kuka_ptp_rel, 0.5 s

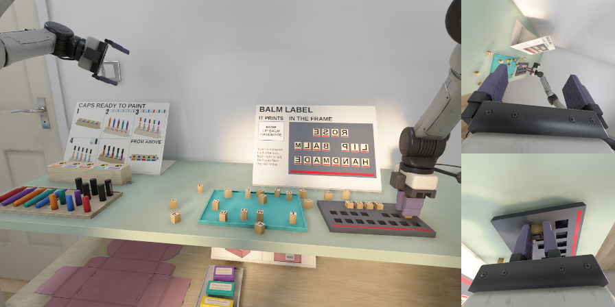R joints 6 53 -50 66 61 -42 81, 298 -514 837, 0 0 -100, -95 -30 0, 19. L joints -42 11 40 136 92 -74 23, 224 327 1194, 62 -66 -42, 27 -32 91, 94. Torso joints 724. Base. Camera -434 -331 1151, 89 38 -27, 39 -92 0

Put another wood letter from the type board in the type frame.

R: PTP_REL {A1 0.28, A2 -0.93, A3 -0.01, A4 -1.71, A5 0.35, A6 0.42, A7 -1.19}
R: GRIP(33.8)
